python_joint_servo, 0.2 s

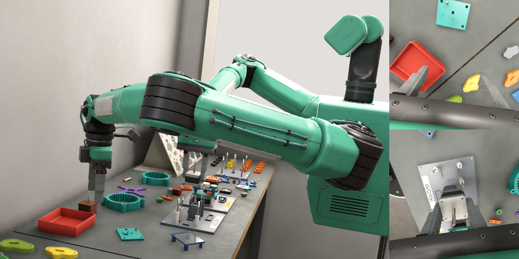R joints 113 27 -110 117 -76 74 -6, 473 -65 141, 1 -1 -100, 100 0 1, 41. L joints 106 35 -111 87 103 -79 84, 658 203 127, 0 0 -100, -58 82 0, 90. Torso joints 559. Base. Camera 156 1282 493, 23 -96 -15, -96 -25 10
right.servo_j([1.977, 0.473, -1.922, 2.035, -1.320, 1.283, -0.113])
right.gripper.move(0.041)
left.servo_j([1.849, 0.607, -1.935, 1.523, 1.806, -1.386, 1.471])
left.gripper.move(0.090)
torso.move(0.559)
base.move(0.000, 0.000, 0.000)

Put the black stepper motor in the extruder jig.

right.servo_j([1.931, 0.387, -1.932, 2.012, -1.358, 1.238, -0.045])
right.gripper.move(0.034)
left.servo_j([1.848, 0.606, -1.936, 1.523, 1.805, -1.384, 1.472])
base.move(0.000, 0.000, 0.001)
